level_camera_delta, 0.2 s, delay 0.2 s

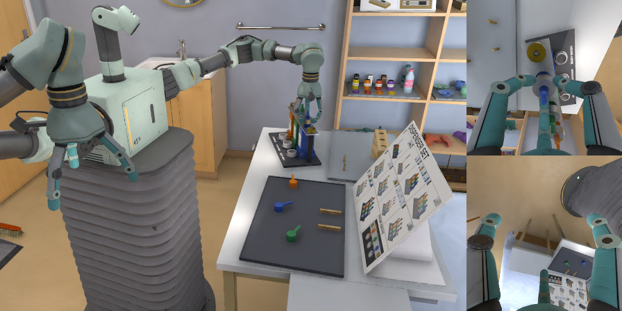R -278 362 601, 0 100 0, 38 0 93, 142, tips 0 -82 147, 71 41 147, -71 41 147. L 272 565 1353, 0 100 0, -91 0 -41, 34, tips 0 25 146, 22 -12 146, -22 -13 146. Base. Camera 1537, -1 47 88, 100 2 0

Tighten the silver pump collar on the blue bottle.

R500500500t500500500 L500500500500516500507t500503500i503498500m497498500 B500500500
